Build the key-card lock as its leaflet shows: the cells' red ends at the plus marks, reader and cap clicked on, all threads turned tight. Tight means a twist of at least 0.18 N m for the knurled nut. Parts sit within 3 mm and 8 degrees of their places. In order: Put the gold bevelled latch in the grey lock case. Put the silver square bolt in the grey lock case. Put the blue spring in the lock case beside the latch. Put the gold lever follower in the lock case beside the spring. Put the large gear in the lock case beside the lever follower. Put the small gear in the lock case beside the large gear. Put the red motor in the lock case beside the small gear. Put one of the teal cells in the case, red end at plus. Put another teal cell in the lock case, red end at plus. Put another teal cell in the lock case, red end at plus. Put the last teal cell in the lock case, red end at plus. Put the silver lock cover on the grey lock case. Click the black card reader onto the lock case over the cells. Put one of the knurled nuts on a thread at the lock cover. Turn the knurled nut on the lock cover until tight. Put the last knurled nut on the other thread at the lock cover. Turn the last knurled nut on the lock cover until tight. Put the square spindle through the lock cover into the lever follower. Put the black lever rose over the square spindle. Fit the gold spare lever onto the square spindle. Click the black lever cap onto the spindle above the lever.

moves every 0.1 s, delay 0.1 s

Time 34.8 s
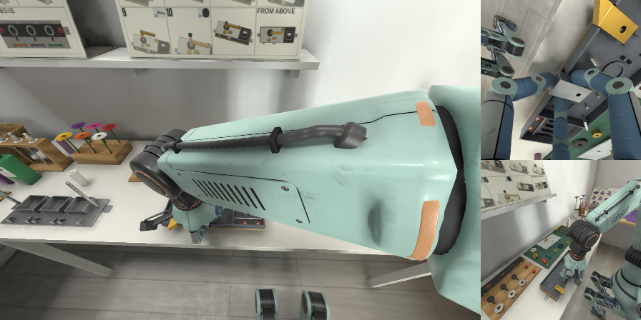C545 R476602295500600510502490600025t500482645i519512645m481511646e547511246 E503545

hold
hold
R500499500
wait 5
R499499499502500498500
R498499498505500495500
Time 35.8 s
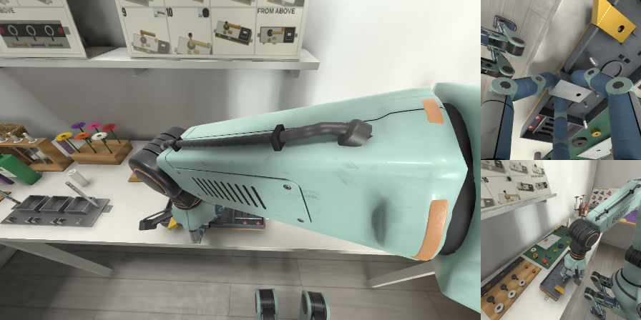C545 R476601295500599510502490599025t500482645i519512645m481511646e547511246 E503545

R498500497505500494500
R498500498504500495500
R499501499
R500503500
R501505500
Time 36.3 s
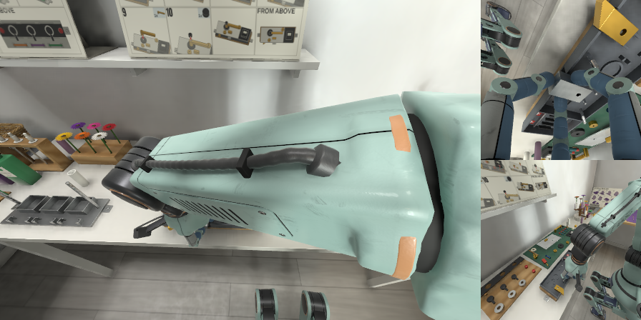C545 R476602294507598517501483599025t500482645i519512645m481511646e544511247 E503545

R501506500i482496493
R500500500500500500500m521496491
hold
R500500500
hold
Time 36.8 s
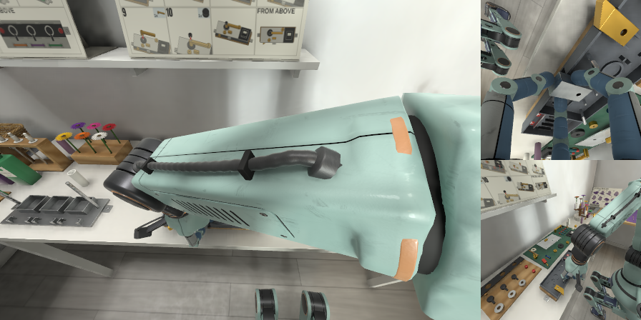C545 R476602294507598517501483599026t500482645i519512645m481511646e544511247 E503545

hold
hold
R500500500500500499500
hold
R500499499
R500498499
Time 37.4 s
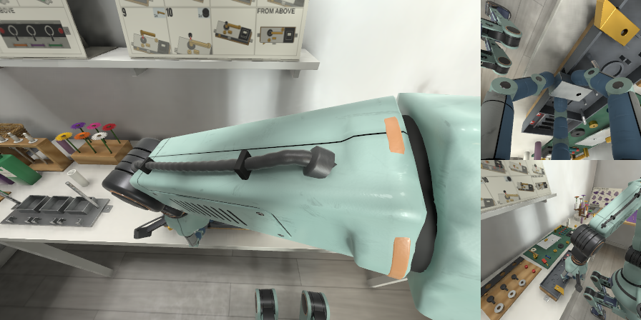C545 R476602294508598517501483599025t500482645i519512645m481511646e544511247 E503545

R500498500t500501500i481496492
hold
hold
R500499500
Rt500501499
Rm520497491
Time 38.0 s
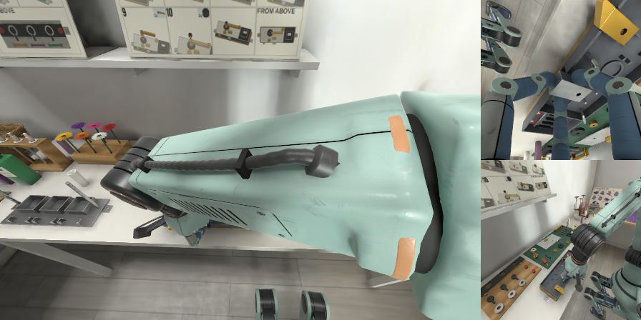C545 R476601294508598517501483599025t500482645i520512646m481510646e544511247 E503545

hold
hold
hold
R500500499502500500500
R501500499505499501500
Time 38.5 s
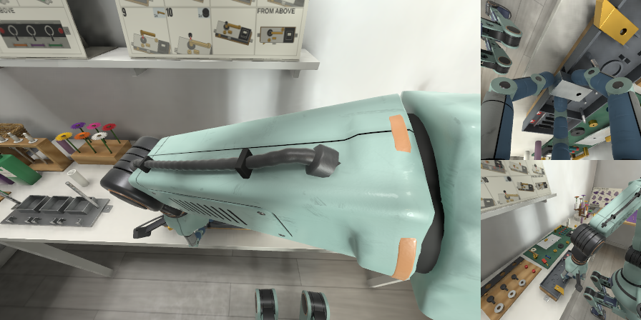C545 R476601294508598518501482598026t500482645i520512646m481510646e545511247 E503545

R501500498505498501500
R501501499
R500503500
R500504500
R500505500
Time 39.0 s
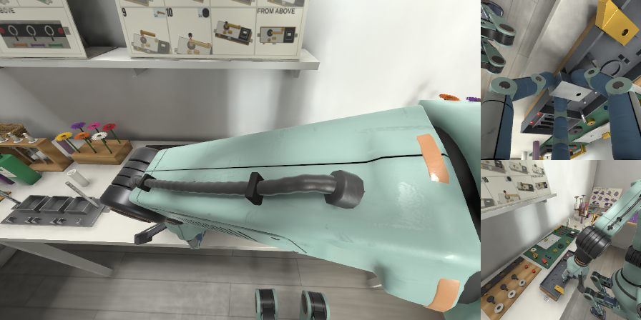C545 R476602294506597522499478597025t500482645i519512645m481510646e546511246 E503545

R500506500500500500500
R500500500
hold
R500500500t500501500
hold
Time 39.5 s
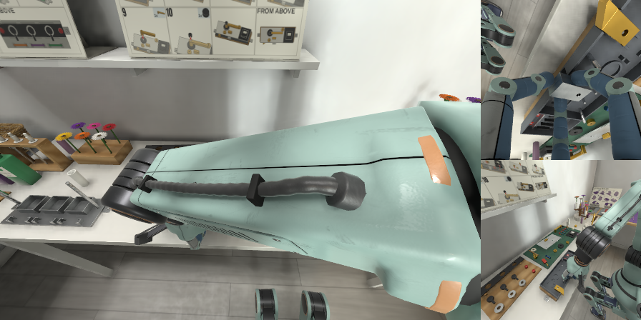C545 R476602294506597522499478597026t500482645i519512645m481511646e546511246 E503545

hold
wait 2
R500499500
hold
R500498500
hold
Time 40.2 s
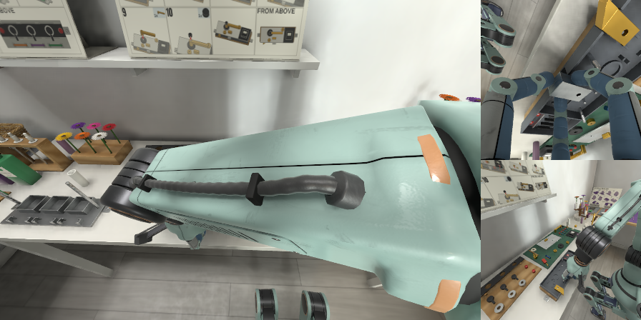C545 R476602294506597522499478597026t500482645i519512646m481511646e546511246 E503545

R500498500
hold
hold
hold
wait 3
R499499499502500500500
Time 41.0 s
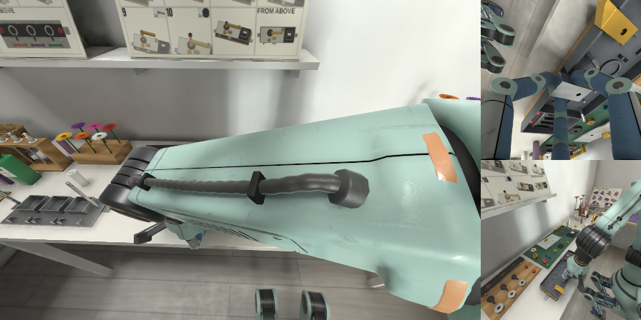C545 R476601294506597522499478597026t500482645i519512646m481511646e546511246 E503545

R498499498504500499500
R498501498504500499500
R499503499502500499500
R500504500
R500504500
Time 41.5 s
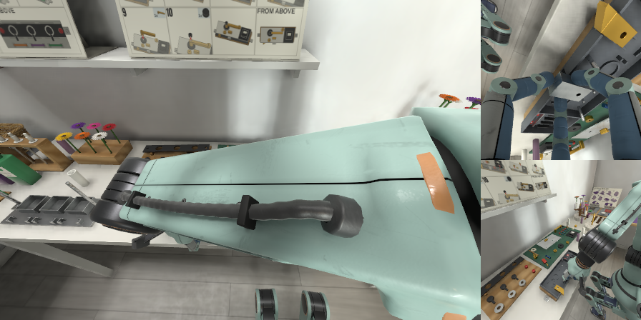C545 R475602294508596527499473596026t500482645i519512645m481511646e545511246 E503545

R500505500
R500506500
R500499500
hold
Ri482495492
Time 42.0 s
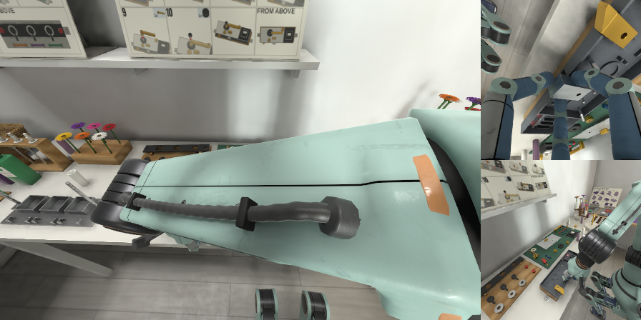C545 R475602294508596527499473596026t500482645i519512645m481511646e545511246 E503545

hold
hold
hold
R500498500
R500495500
R500492500
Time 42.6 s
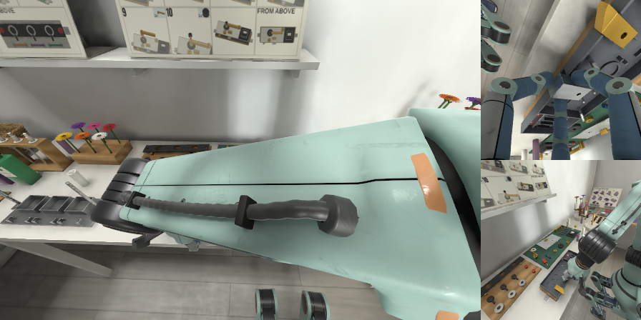C545 R475602294508596527499473596026t500481645i519511645m481511646e546511246 E503545

R502491500
R508490501498500501500
R515489502495500501500
R523490503494500502500
R528491503494500502500
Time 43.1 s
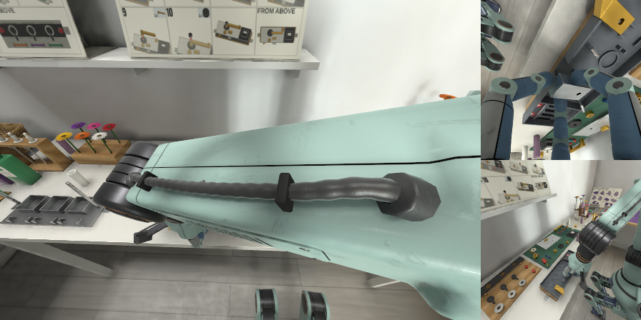C545 R480597294506597522499478598026t500481645i519511645m481511646e552510243 E503545

R534492503493500501500
R538493504493500501500
R540495505494501501500
R541497504495501501500
R542500504496500500500
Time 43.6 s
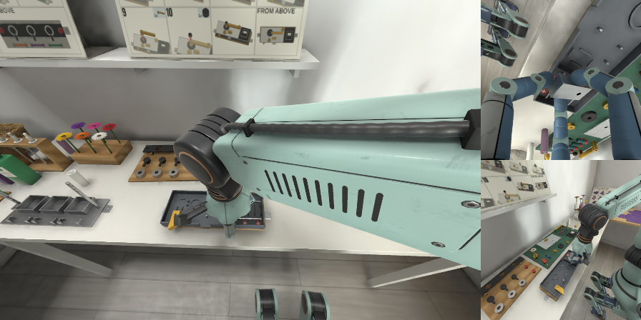C545 R499594296503599510500490599026t500481645i519511645m481511646e562508234 E503545

R542502504497500499500
R540506505
R537510504499500498500
R534513504
R529517504500500498500
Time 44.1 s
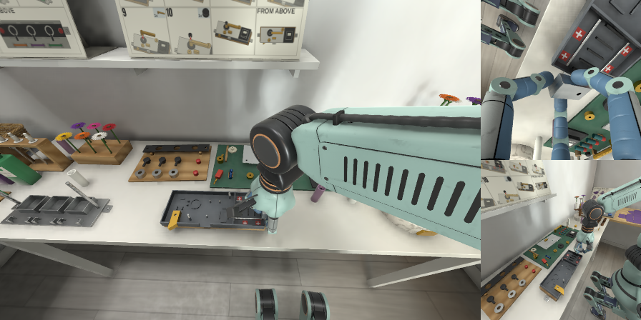C545 R521597298503600506500494600026t500481645i520511645m481511646e563508225 E503545

R524519503501500498500
R519519503502500497500
R514516502
R509513502502500498500
R505508501
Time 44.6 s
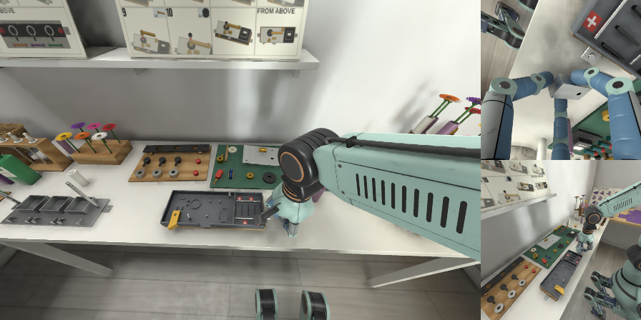C545 R532607300506600507500493600026t500481645i520511645m481511646e561507224 E503545

R502503500
R501500500
hold
hold
R500500500
R500502500
